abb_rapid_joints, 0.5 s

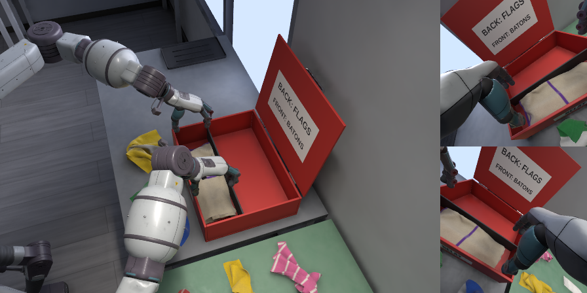R joints 103 36 -65 101 48 -84 53, 830 -88 223, 2 0 -100, 100 8 2, 96, tips 21 0 154, 30 116 155, 5 116 154. L joints 119 49 -88 101 59 -68 54, 837 188 212, 2 1 -100, -100 7 -2, 90, tips 22 -2 153, 30 -112 155, 6 -113 154. Torso joints 405. Base. Camera 643 -731 1254, 20 59 -78, 95 -31 0
T_ROB_R: MoveAbsJ [102.5,36.4,-64.9,101.4,48.0,-83.6,52.5], vmax, fine, tool0;
T_ROB_R: g_MoveTo 96.3;
T_ROB_R: Set_thumb [21.1,-0.4,153.6];
T_ROB_R: Set_index [30.1,116.3,154.9];
T_ROB_R: Set_middle [5.3,116.3,154.3];
T_ROB_L: MoveAbsJ [118.7,48.5,-87.9,101.1,59.3,-67.6,54.4], vmax, fine, tool0;
T_ROB_L: g_MoveTo 90.1;
T_ROB_L: Set_thumb [21.7,-2.5,153.3];
T_ROB_L: Set_index [30.3,-112.5,154.9];
T_ROB_L: Set_middle [5.8,-113.4,154.5];
Set_torso [405.3];
Set_base [0.0,0.0,0.0];

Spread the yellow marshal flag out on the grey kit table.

T_ROB_R: MoveAbsJ [102.6,36.4,-64.9,101.6,47.9,-83.8,52.7], vmax, fine, tool0;
T_ROB_R: g_MoveTo 97.1;
T_ROB_R: Set_thumb [20.9,-0.3,153.6];
T_ROB_R: Set_index [30.1,116.5,154.8];
T_ROB_R: Set_middle [5.4,116.5,154.3];
T_ROB_L: MoveAbsJ [118.7,48.7,-87.9,101.3,59.3,-67.5,54.3], vmax, fine, tool0;
T_ROB_L: g_MoveTo 90.4;
T_ROB_L: Set_thumb [21.4,-1.8,153.0];
T_ROB_L: Set_index [30.2,-112.7,154.9];
T_ROB_L: Set_middle [5.6,-113.3,154.6];
Set_base [-7.5,45.9,0.1];
